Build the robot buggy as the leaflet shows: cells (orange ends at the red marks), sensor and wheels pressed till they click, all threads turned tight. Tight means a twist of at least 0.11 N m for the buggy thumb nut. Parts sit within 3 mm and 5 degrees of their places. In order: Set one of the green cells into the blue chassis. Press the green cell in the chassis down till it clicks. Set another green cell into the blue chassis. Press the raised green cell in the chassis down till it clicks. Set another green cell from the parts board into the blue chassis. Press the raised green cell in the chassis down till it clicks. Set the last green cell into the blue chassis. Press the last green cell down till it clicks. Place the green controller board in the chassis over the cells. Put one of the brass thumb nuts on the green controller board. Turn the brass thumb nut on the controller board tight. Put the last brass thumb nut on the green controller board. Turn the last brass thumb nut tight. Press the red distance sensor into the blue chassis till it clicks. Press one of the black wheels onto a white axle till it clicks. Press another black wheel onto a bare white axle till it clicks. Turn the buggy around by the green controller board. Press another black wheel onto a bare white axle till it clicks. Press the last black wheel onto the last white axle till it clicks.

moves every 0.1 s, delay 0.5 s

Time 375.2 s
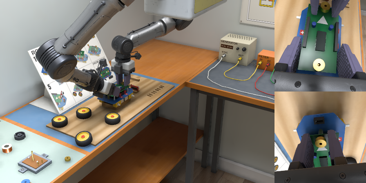C526 R478683645500600500590500457027e543617690 L466683628547558567582500442063e431608532

R500500500500449500500
R500500500500449500500
R500500499500448500500
R499499499500448500500
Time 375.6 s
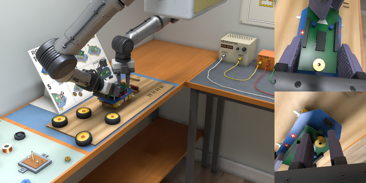C526 R478683645499600500595500531027e537610696 L466683628547558567582500442063e431608532

R500500500500449500500
R500500501500457500500
R500500500500468499500
R500500500500482499500
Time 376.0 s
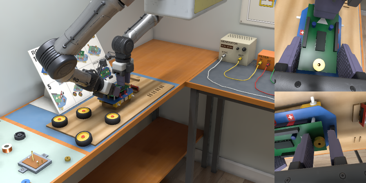C526 R478683645500600500549500587027e529603700 L466683628547558567582500442063e431608532

R500500500500493500500
R501500500
hold
R500500500500501500472
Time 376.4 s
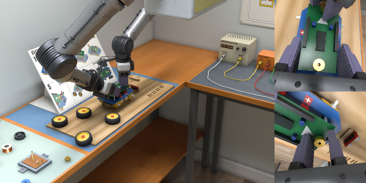C526 R478683645499600500479500598027e521596701 L466683628547558567582500442063e431608532

hold
R500500500500500500500
hold
hold
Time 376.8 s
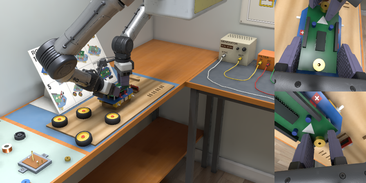C526 R478683645500600500463500593027e519594702 L466683628547558567582500442063e431608532

hold
R500500500500501500500
R500500500500509500500
R500500500500519500500
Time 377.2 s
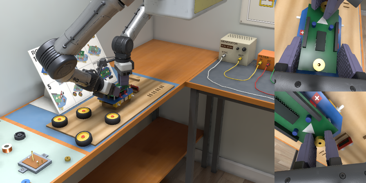C526 R478683645500600500464500593017e520594702 L466683628547558567582500442063e431608532

R500500500500532500500
R500500500500544500500
R500500500500550500500
R500500500500551500500
R500500500500552500500
